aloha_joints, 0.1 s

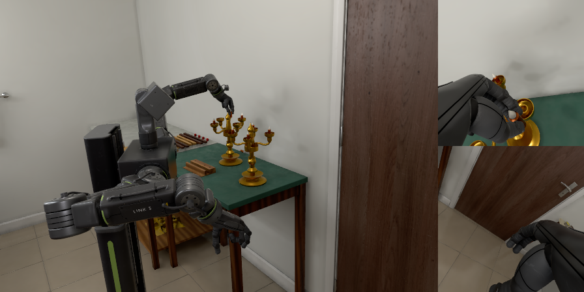R joints 71 125 -59 122 120 -62 -21, 303 -453 192, 0 0 -100, 94 34 0, 55, tips 13 5 105, 20 73 106, 5 73 105, -8 34 55, -17 33 50. L joints 25 125 -17 91 102 -68 56, 392 585 323, 19 -14 -97, -52 -85 3, 7, tips 13 -28 104, 21 -46 106, 5 -47 105, -8 -36 47, -18 -35 43. Torso joints 601. Base. Camera 270 -1224 695, 3 96 -29, 100 -5 -6
[0.444, 2.189, -0.305, 1.595, 1.782, -1.190, 0.985, 0.08, 0.013, -0.028, 0.104, 0.021, -0.046, 0.106, 0.005, -0.047, 0.105, -0.008, -0.036, 0.047, -0.018, -0.035, 0.043, 1.244, 2.180, -1.033, 2.133, 2.092, -1.085, -0.371, 0.68, 0.013, 0.005, 0.105, 0.020, 0.073, 0.106, 0.005, 0.073, 0.105, -0.008, 0.034, 0.055, -0.017, 0.033, 0.050, 0.601, 0.000, 0.000, 0.000]

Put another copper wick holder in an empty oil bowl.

[0.299, 2.077, -0.219, 1.420, 1.783, -1.130, 0.752, 0.00, 0.015, -0.037, 0.102, 0.019, -0.040, 0.103, 0.005, -0.044, 0.103, -0.008, -0.035, 0.047, -0.018, -0.035, 0.043, 1.245, 2.181, -1.032, 2.133, 2.093, -1.086, -0.371, 0.68, 0.013, 0.005, 0.105, 0.020, 0.073, 0.105, 0.005, 0.074, 0.105, -0.008, 0.034, 0.056, -0.017, 0.033, 0.050, 0.601, 0.000, 0.000, 0.000]
